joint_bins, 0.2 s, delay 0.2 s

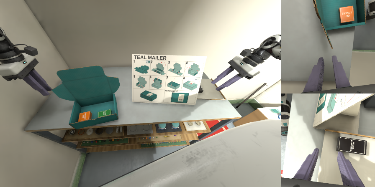R joints 100 88 -104 62 -66 88 -95, 377 -612 919, 14 34 -93, 92 -38 0, 50. L joints 100 30 -100 49 -80 94 -77, 607 306 975, -3 1 -100, -99 10 3, 22. Torso joints 354. Base. Head -20 49. Camera 144 -27 1320, 62 -23 -75, -34 -94 0

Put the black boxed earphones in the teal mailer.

128 125 125 124 130 127 126 99 127 127 128 126 128 128 127 44 129 128 128 128 128 128
